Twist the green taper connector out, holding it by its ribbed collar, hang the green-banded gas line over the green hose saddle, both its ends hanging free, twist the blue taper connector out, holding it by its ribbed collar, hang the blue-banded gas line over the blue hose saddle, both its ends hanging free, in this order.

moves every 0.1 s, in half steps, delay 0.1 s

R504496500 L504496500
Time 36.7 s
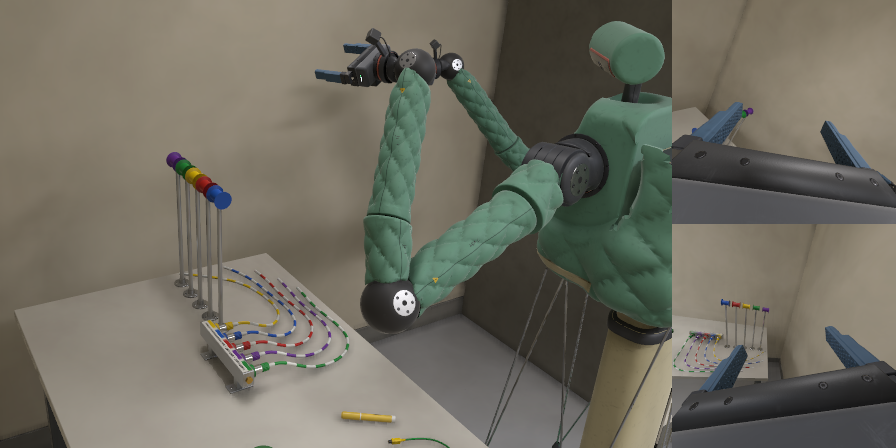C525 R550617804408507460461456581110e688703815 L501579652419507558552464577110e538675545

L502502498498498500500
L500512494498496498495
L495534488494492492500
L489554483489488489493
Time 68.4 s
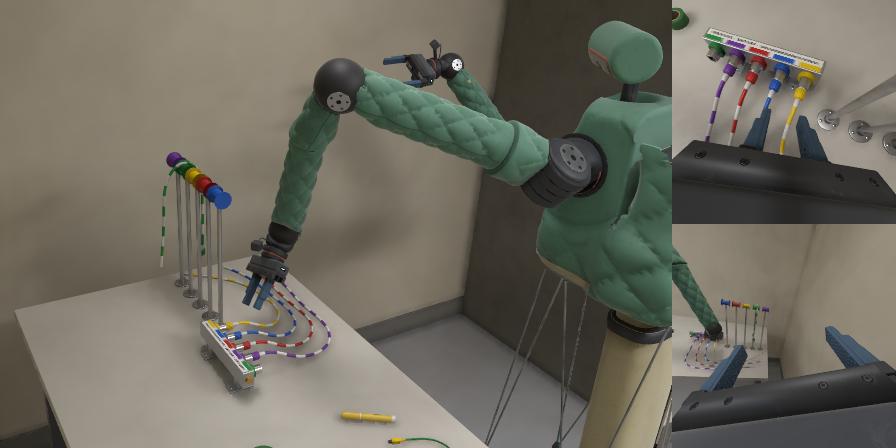C525 R550617804408507460461456581110e688703815 L457739637465576445434521572037e510585616

L496506460483522489500
L498504472488514493500e491524513
L501500486492508496500e492524500
Le492522502
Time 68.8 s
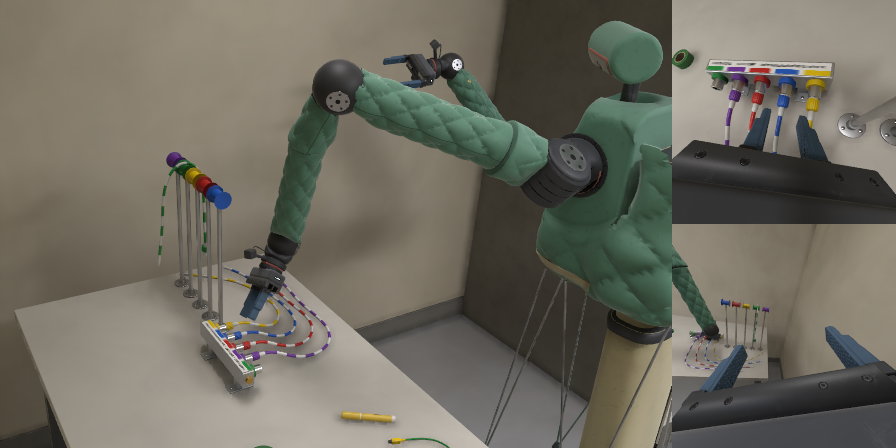C525 R550617804408507460461456581110e688703815 L455741629462572441448536577037e509586618

hold
L502494500500500500500
hold
hold
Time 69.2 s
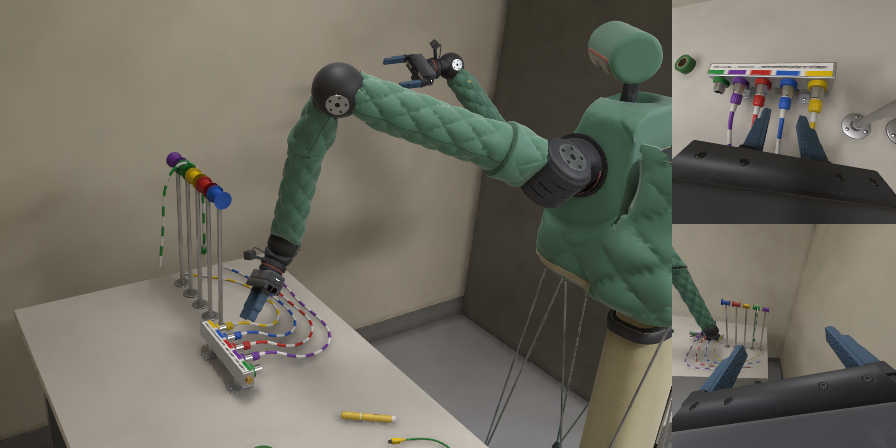C525 R550617804409507460461456581110e688703815 L455741628462571441449538578037e509587616

hold
hold
hold
hold
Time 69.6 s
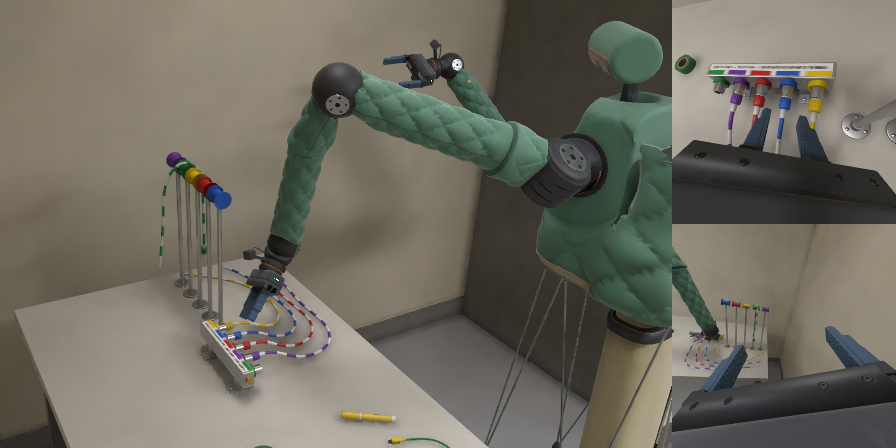C525 R550617804408507460461456581110e688703815 L455741628462571441449538578037e509587616

L500504494
L495512488500502500500
L489522479
L486526475
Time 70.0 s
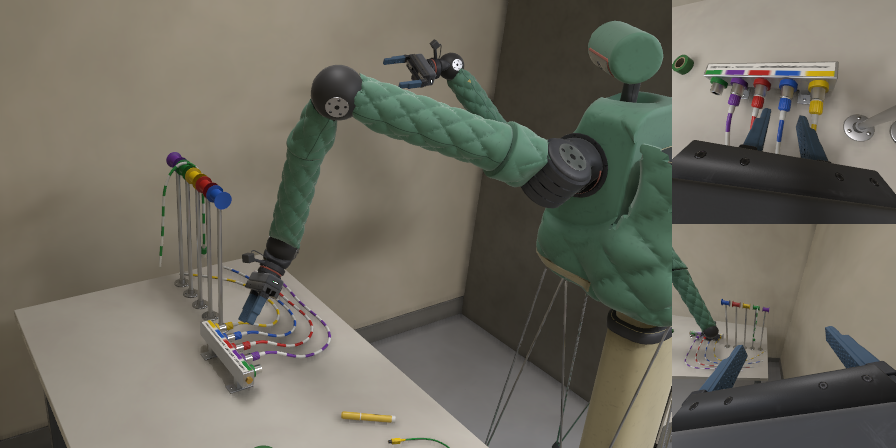C525 R550617804408507460461456581110e688703815 L454744626462571441450538578037e508589616

L486532471
L484528473502500502500
L489522477
L493514482
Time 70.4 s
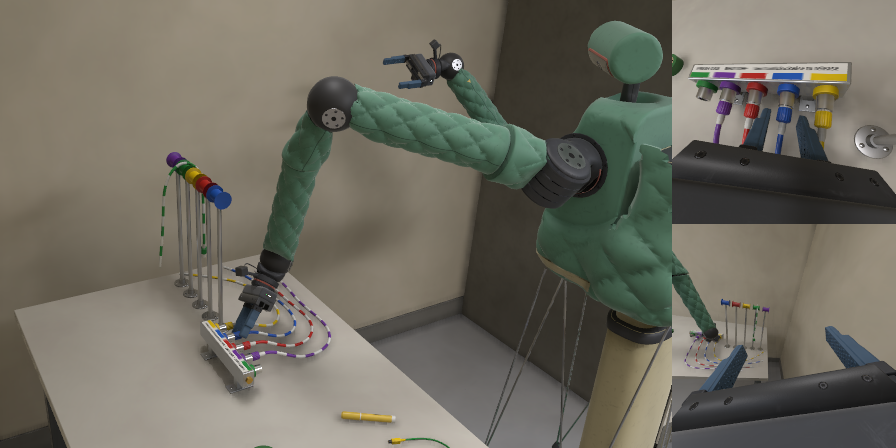C525 R549617804408507460461456581110e688703815 L451750621462571441450537578037e507594614

L497506490
hold
hold
L502494500500500500463
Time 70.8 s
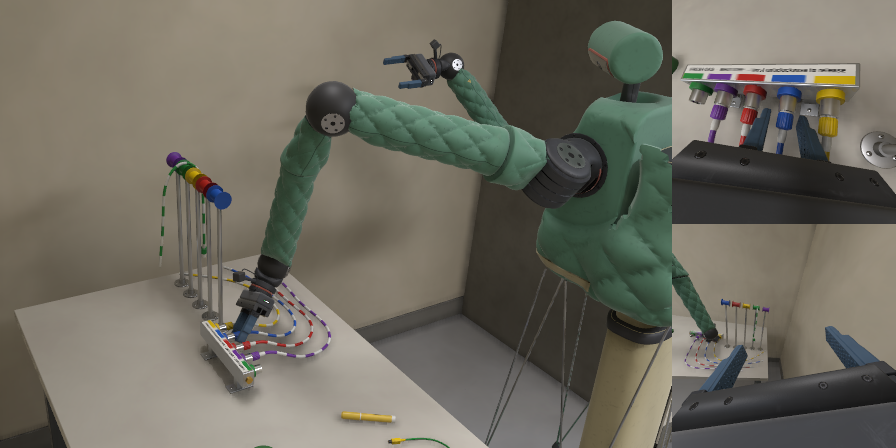C525 R550617804408507460461456581110e688703815 L450752620462571441450537578037e506596613

hold
hold
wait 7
L504496500502502502500
L502496500508500506500
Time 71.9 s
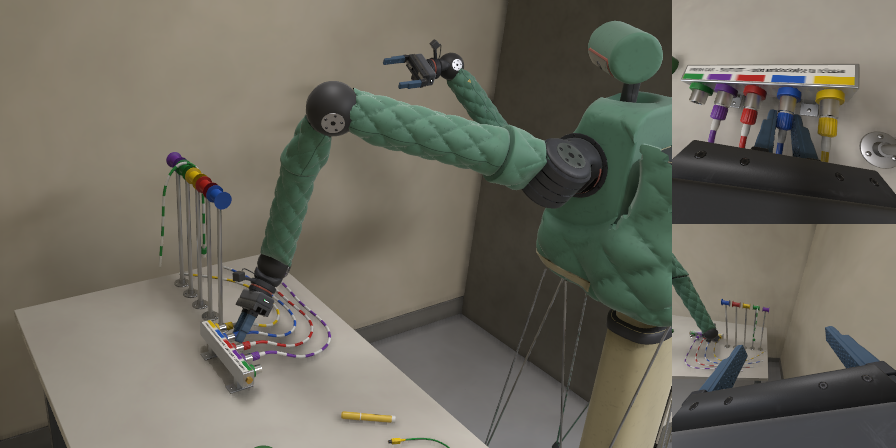C525 R550617804409507460461456581110e688703815 L450752620462571441450537578020e506596613

L502496500517500511500
L500496500525500517500
L500496500529500520500
L500494500531500520500
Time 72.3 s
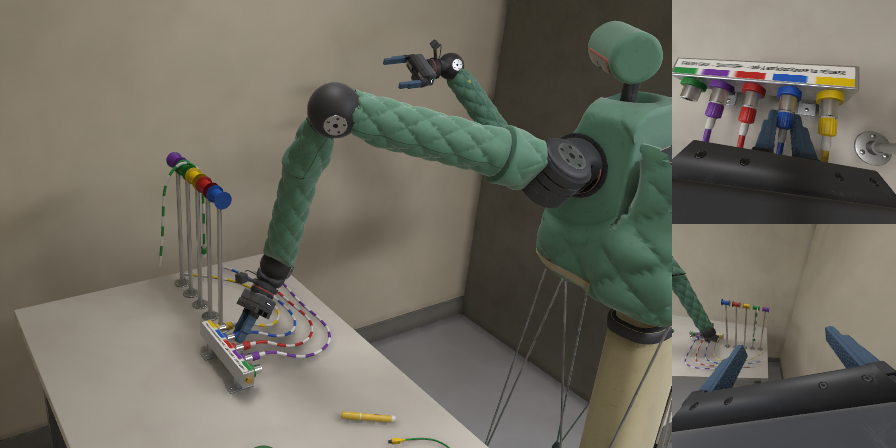C525 R550617804409507460461456581110e688703815 L450753620456575451447523582019e508596602

L500494500531500522500e512520427
L500492500531500522500
L498492502531500522500
L500492500531500522500
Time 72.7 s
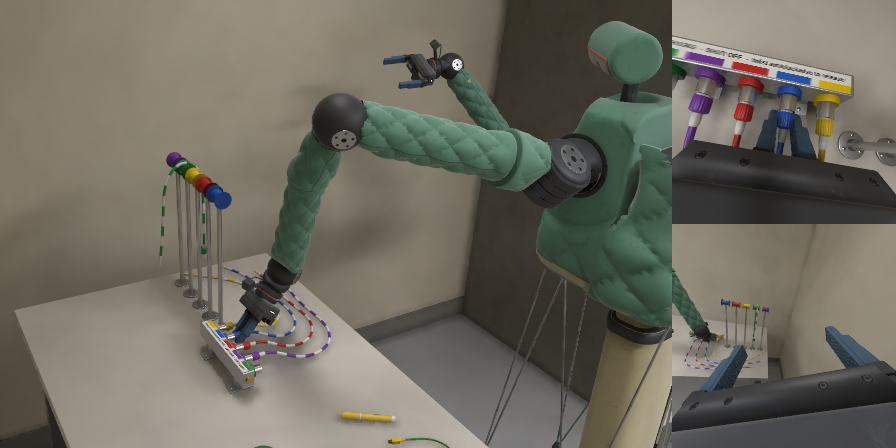C525 R550617804408507460461456581110e688703815 L449753621445577467446497584018e512599584

L500492500533500522500
L502492500531500520500
L502492500529500520500
L504492502527500518500
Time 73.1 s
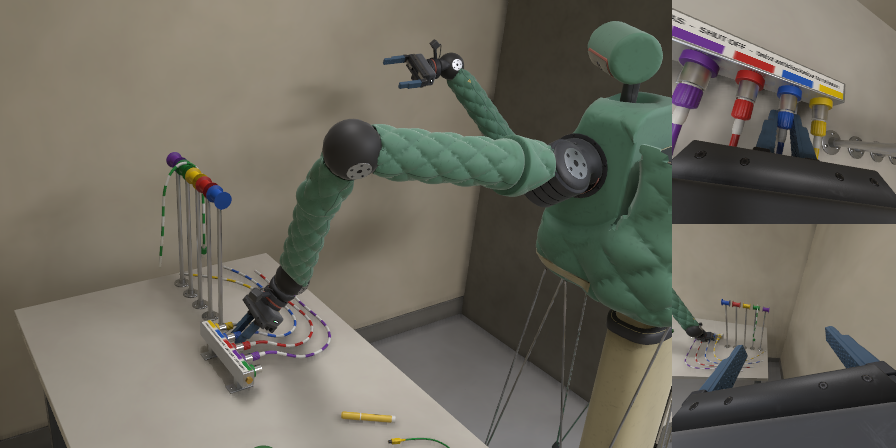C525 R550617804409507460461456581110e688703815 L449753622435574483448474582018e517605569

L506492502521500513500
L508492500512498507500
hold
L506494500502500502500
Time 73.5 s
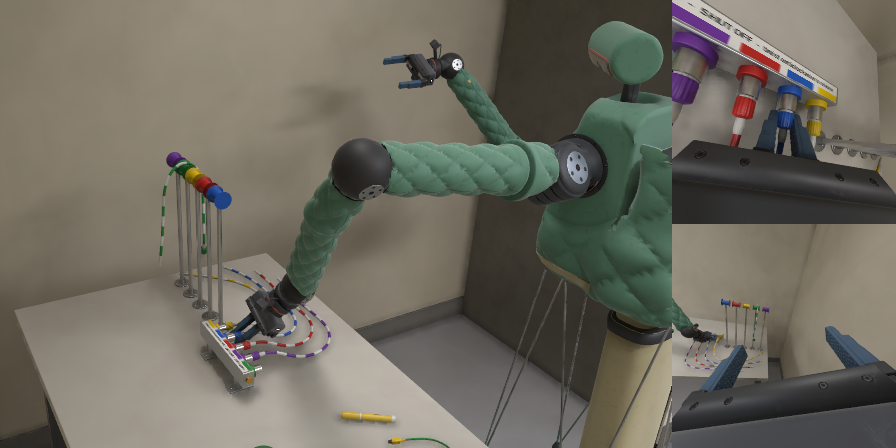C525 R550617804408507460461456581110e688703815 L449752622428569494451457576018e521610559

L504494498
R504496498
L506494498
L512494501
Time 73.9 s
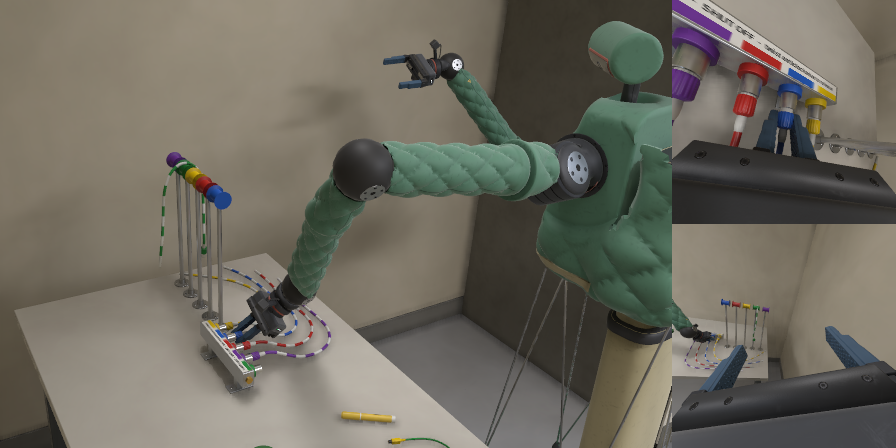C525 R550617804409507460461456581110e688703815 L449752622428569494452456576018e521611559

L522492507
L531484514498498500500
L537472516494500498500e493490516
L535444518488500495500e487446545
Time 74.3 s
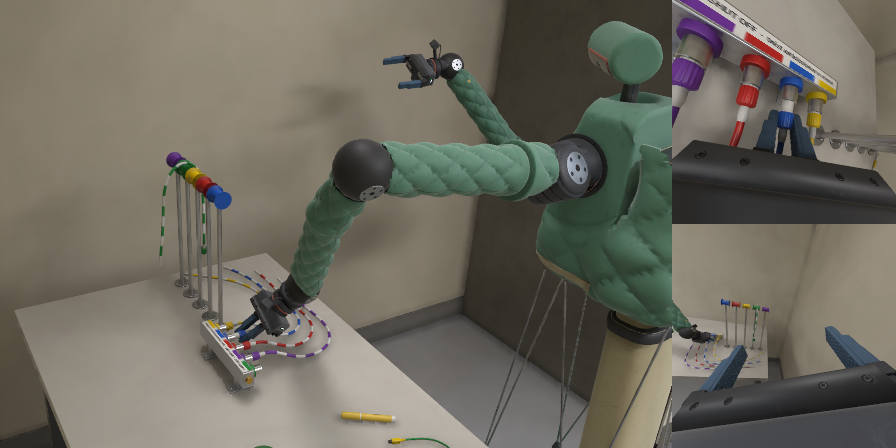C525 R549617804408507460461456581110e688703815 L452752624428569494451457576018e521610559

L531420516481500489500
L529398516477500485500
L529388516475500483500
L527384514477502485500
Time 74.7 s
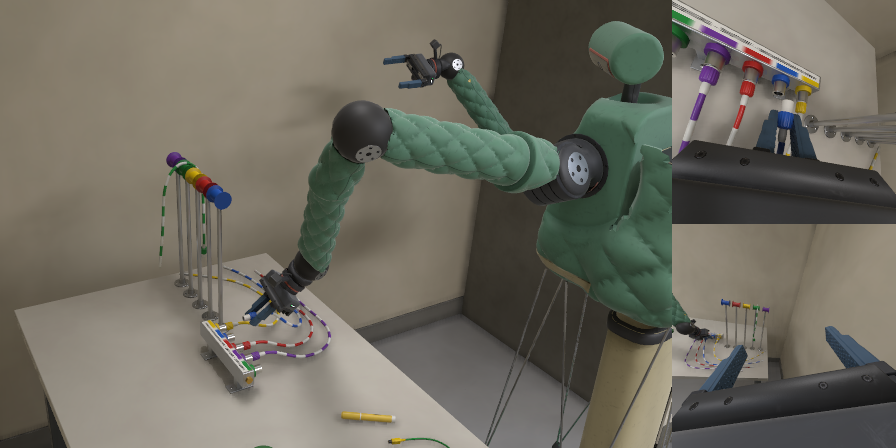C525 R550617804409507460461456581110e688703815 L459735627433573484449471581018e521584575

L523382513481504489500
L515378509485506491500e539376580
L509376510488510495500e548382571
L504374508492512496500e558402533
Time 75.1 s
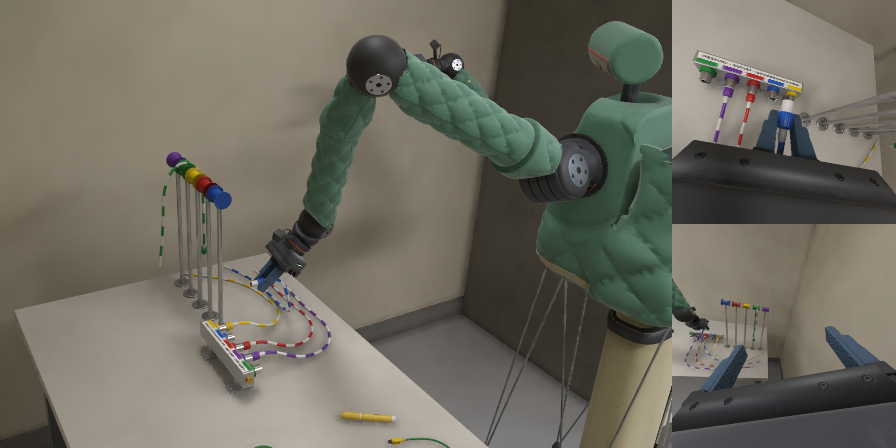C525 R550617804408507460461456581110e688703815 L462712630438575477450485585018e531557589

L502378508494512496500e560438470
L500376508494512496500e562466428
L500378506494514498500e557486412
L502378506494514498500e556486427
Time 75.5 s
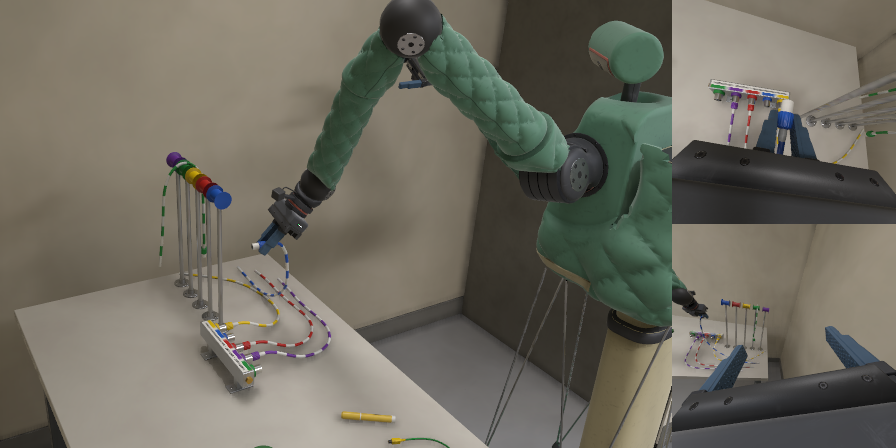C525 R550617804408507460461456581110e688703815 L463687632438576479458491590018e546546576

L502378508494514498500e552486437
L503378512494512498500e549494441
R504498504 L503378512494512498500e545502441
L503378510494514498500e538514438
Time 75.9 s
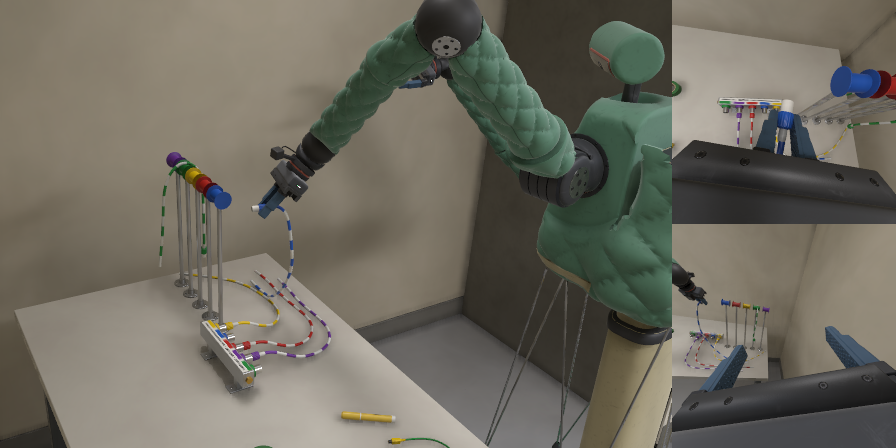C525 R550617804409507460461456581110e688703815 L463663634437576482467495594018e559542562

L502376506494514498500e530526434
L502386504496512498500e519528445
L502398504496510498500e516510473
L502418506496508498500e512492497
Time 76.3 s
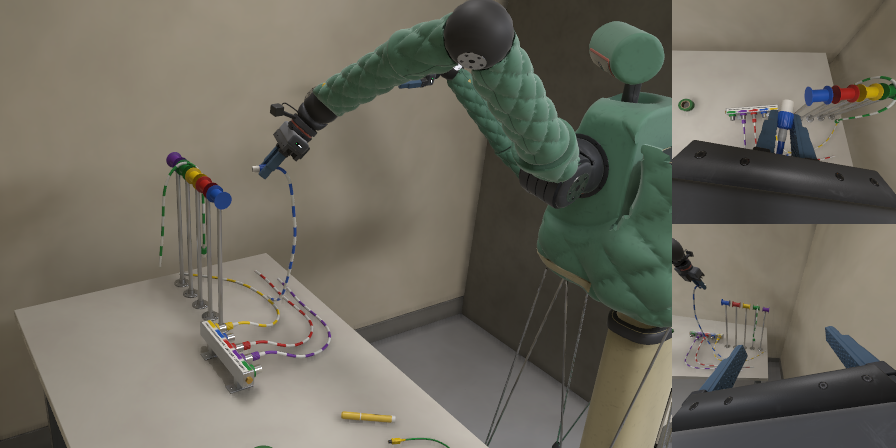C525 R550617804409507460461456581110e688703815 L463642635437576485475498597018e567545551

L502432508498506500500e506492504
L504444506500504500500e493514488
L504450502e484534475
L502450498500502500500e485528483
